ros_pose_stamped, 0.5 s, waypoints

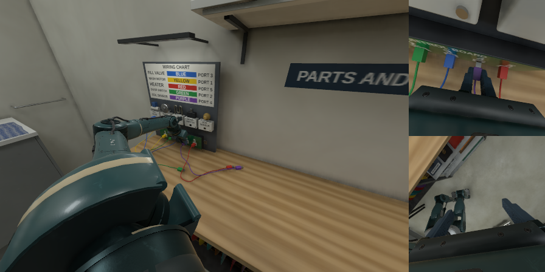R 271 -375 303, 0 0 -100, 0 -100 0, 110. L 365 760 54, 44 24 -87, 49 -87 1, 17. Base. Head 57 29. Camera 78 77 501, 47 74 -48, 84 -54 0
right_pose: {position: {x: 0.2706, y: -0.3749, z: 0.3030}, orientation: {x: 1.000, y: 0.000, z: 0.000, w: 0.000}}
right_gripper: {position: 0.1100}
left_pose: {position: {x: 0.3653, y: 0.7601, z: 0.0539}, orientation: {x: -0.935, y: -0.245, z: -0.250, w: 0.061}}
left_gripper: {position: 0.0167}
base: {forward: 0.0000, left: 0.0000, turn_left: 0.000}
head: {pan: 1.001, tilt: 0.501}

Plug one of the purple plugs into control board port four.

right_pose: {position: {x: 0.2705, y: -0.3749, z: 0.3031}, orientation: {x: 1.000, y: 0.000, z: 0.000, w: 0.000}}
left_pose: {position: {x: 0.3868, y: 0.7714, z: 0.0539}, orientation: {x: -0.934, y: -0.247, z: -0.250, w: 0.068}}
left_gripper: {position: 0.0009}
base: {forward: -0.0001, left: 0.0002, turn_left: 0.000}
